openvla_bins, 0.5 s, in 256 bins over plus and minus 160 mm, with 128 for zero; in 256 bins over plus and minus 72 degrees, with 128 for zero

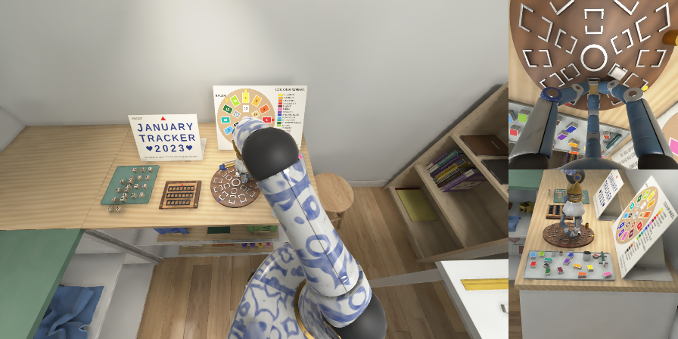R -37 31 835, 0 57 82, 13 -81 57, 13, tips 0 -15 146, 14 8 147, -10 7 145. Base. Camera 745, 0 -57 -82

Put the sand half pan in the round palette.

128 132 133 128 129 129 0 128 128 128 128 128 127 129 127 127 128 128 128
